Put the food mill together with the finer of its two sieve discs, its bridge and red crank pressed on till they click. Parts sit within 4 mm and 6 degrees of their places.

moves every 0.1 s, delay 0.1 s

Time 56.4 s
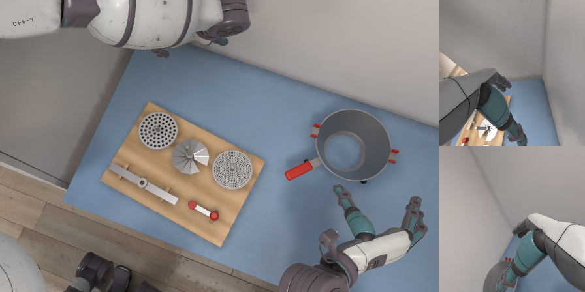C575 R577696277520557580598496479119t521486652i530630654m506630655e558731145 L483719374517597518598482502119t521513652i530370654m506370654e411610322

hold
B496499500
B484496500
B468492500
B454488500
B445485500
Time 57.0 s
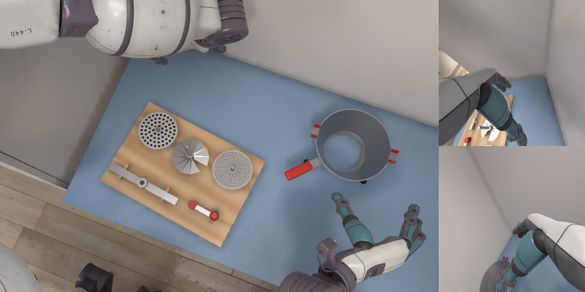C575 R575697271520557580598496479119t521486652i530630654m506630655e557731140 L481721368517597517598482502119t521513652i530370654m506370654e410610316

B442484500
B445485501
B454488501
B467491500
B483495500
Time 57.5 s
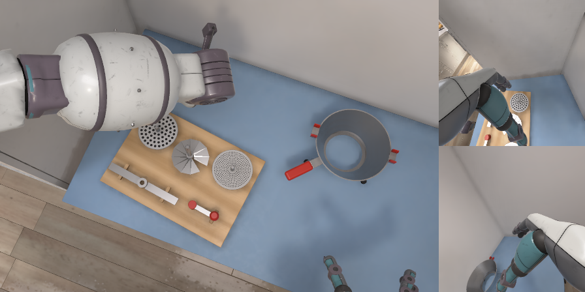C575 R569696240520556580598496479119t521486652i530630654m506630655e550731109 L475718337517597519598482502119t521513652i530370654m506370654e404610285

hold
hold
hold
hold
hold
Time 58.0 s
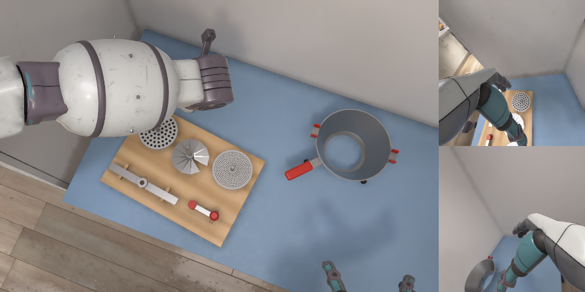C575 R569697241520557580598496479119t521486652i530630654m506630655e550731108 L475720338517597518598482502119t521513652i530370654m506370654e403610284

hold
hold
hold
hold
hold
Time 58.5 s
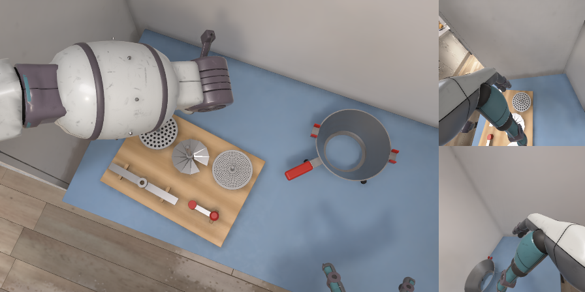C575 R569696240520557580598496479119t521486652i530630654m506630655e550731108 L475719337517597518598482502119t521513652i530370654m506370654e403610284

hold
Ri498500500m500488500
Ri495500500m500458491
Ri493500499m501434464
Ri494500499m503444446
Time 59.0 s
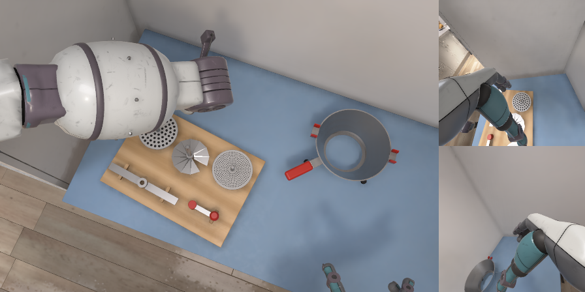C575 R569696240520557580598496479107t521486652i526629653m506597649e550731108 L475719337517597518598482502119t521513652i530370654m506370654e403610284

Rm501472457
Rm501493476
Rm501498490
Rm500499495
hold
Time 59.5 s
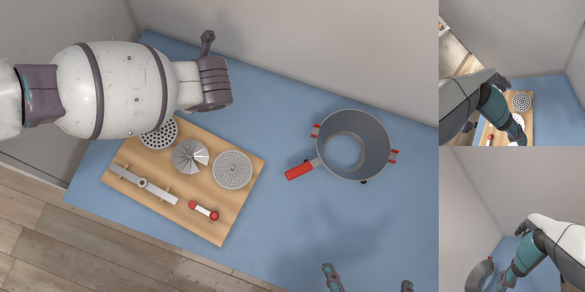C575 R569696240520557580598496479086t521486652i522629653m509554593e550731108 L475719337517597518598482502119t521513652i530370654m506370654e403610284

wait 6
R499501502i500498501
R495506510498497500500t500504501i500489502
R490511521497493499500t500507502i500486502
R483518533495488499500t500509501i500486501
R478523541494486498500t500510500i500490500
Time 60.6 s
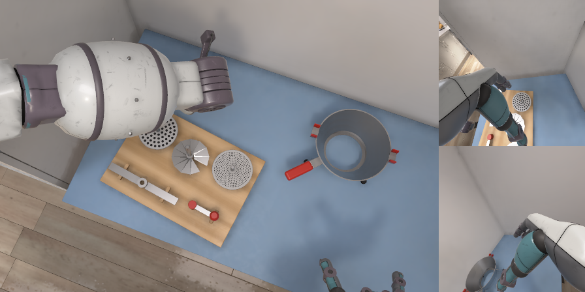C575 R567699244517558580598495483076t522490653i522618655m508554593e552728108 L475719337517597518598482502119t521513652i530370654m506370654e403610284

R476524541493485498500t500510500i500490500e518451507
R476522537494486499500t500510500i500490500e518440506
R479519529495488499500t500510500i500489500e514447507
R484515521496491499500t500511500i500489500e509474511
R489511516497493500500t500510500i500490500e504509515
